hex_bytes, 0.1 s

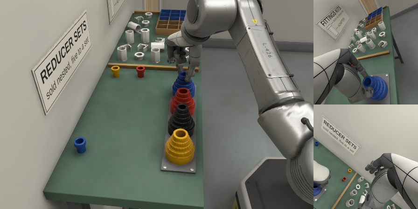R 88 154 784, 0 100 0, -100 0 2, 104, tips 9 -10 133, 25 112 135, 7 113 135, -11 113 131. L 71 397 655, 0 100 0, 41 0 -91, 14, tips 15 -30 134, 17 -72 135, 7 -49 67, -11 -47 60. Camera 469, 0 61 79, 100 0 0

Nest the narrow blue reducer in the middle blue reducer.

800800800800800800000800800800800800800800800800800800800800800800800800800DBD80080080080E7F97F7800800800800800800
